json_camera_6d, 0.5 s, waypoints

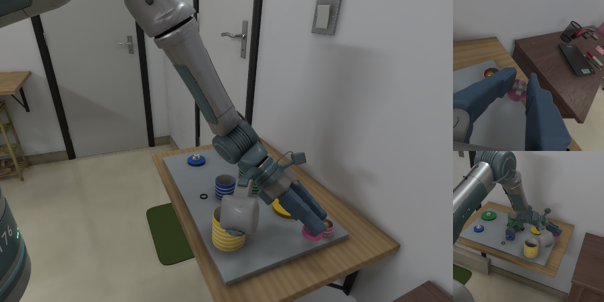R 191 156 556, 70 71 -8, -41 31 -86, 24. Camera 477, 4 -88 -46
{"arm": {"position": [0.191, 0.156, 0.556], "rotation": [0.591, -0.629, -0.505, -0.409, 0.306, -0.860], "gripper": 0.024}}

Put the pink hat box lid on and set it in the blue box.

{"arm": {"position": [0.237, 0.138, 0.597], "rotation": [0.591, -0.642, -0.488, -0.384, 0.308, -0.870], "gripper": 0.014}}
